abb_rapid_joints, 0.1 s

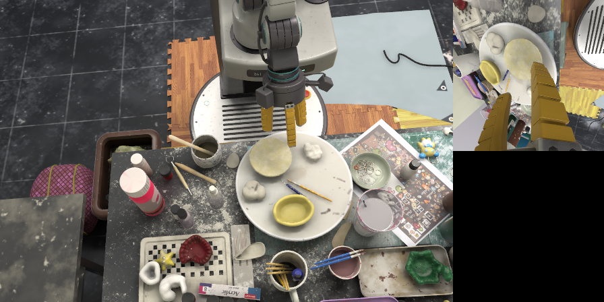R joints -6 10 146 -1 90, 393 37 123, 43 5 -90, -90 -10 -43, 67. Torso joints 396. Camera 811 -61 955, -42 -5 -91, 6 100 -8
MoveAbsJ [-6.2,9.8,146.2,-1.3,89.6], vmax, fine, tool0;
g_MoveTo 66.6;
Set_torso [396.2];

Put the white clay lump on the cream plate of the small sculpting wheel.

MoveAbsJ [-12.8,8.9,146.2,1.8,89.7], vmax, fine, tool0;
g_MoveTo 65.6;
